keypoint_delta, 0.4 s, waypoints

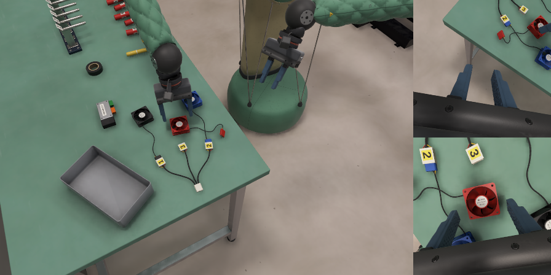R -121 813 624, 5 97 -24, -97 0 -23, 78. L 173 713 668, -37 81 -45, -77 0 64, 33. Camera 1720, -2 84 55, 100 3 0

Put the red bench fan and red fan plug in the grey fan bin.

R503536490501500500501501500 L500500500
